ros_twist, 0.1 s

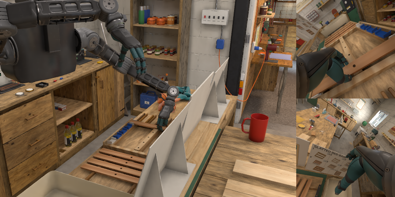R 592 9 590, 0 0 -100, 100 0 0, 96, tips 15 -12 123, 21 106 124, 4 106 125, -13 107 122. L 325 553 62, -3 -3 -100, -29 96 -2, 32, tips 16 -23 125, 24 -70 125, 7 -70 125, -11 -43 56. Base. Camera 1317 -745 866, -61 71 -35, 76 65 2

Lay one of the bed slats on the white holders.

right_twist: {linear: {x: 0.000, y: 0.000, z: 0.000}, angular: {x: 0.00, y: 0.00, z: 0.00}}
right_gripper: {position: 0.096}
right_thumb: {thumb_x: 0.000, thumb_y: 0.000, thumb_z: 0.000}
right_index: {index_x: 0.000, index_y: 0.000, index_z: 0.000}
right_middle: {middle_x: 0.000, middle_y: 0.000, middle_z: 0.000}
right_ring: {ring_x: 0.000, ring_y: 0.000, ring_z: 0.000}
left_twist: {linear: {x: 0.000, y: 0.000, z: 0.000}, angular: {x: 0.00, y: 0.00, z: 0.00}}
left_gripper: {position: 0.033}
left_thumb: {thumb_x: -0.001, thumb_y: 0.068, thumb_z: 0.010}
left_index: {index_x: 0.004, index_y: -0.042, index_z: 0.005}
left_middle: {middle_x: -0.001, middle_y: -0.037, middle_z: 0.005}
left_ring: {ring_x: 0.000, ring_y: 0.000, ring_z: 0.000}
cmd_vel: {linear: {x: 0.000, y: 0.000}, angular: {z: 0.00}}
